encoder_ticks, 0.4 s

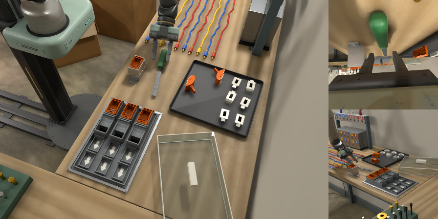R joints -12 49 18 109 -68 70 -21, 501 47 49, 13 -75 -65, 99 17 0, 45. Torso joints 576. Base. Camera 774 -690 814, -19 54 -82, 94 35 2
1914,2602,2255,3293,1276,2844,1813,45,576,0,0,2048

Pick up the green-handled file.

1911,2613,2250,3291,1265,2838,1816,45,576,0,0,2048
